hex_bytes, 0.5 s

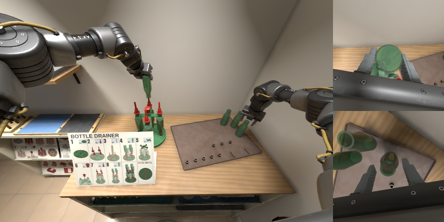R 549 558 546, 18 97 19, 72 0 -69, 56. L -114 274 620, 17 74 65, 97 0 -25, 49. Base. Head -9 40. Camera 712, 0 65 76, 100 0 0

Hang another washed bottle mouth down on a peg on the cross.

7F280185A7FB7F97FE7D264C7F79E0800800800A49800800800800800
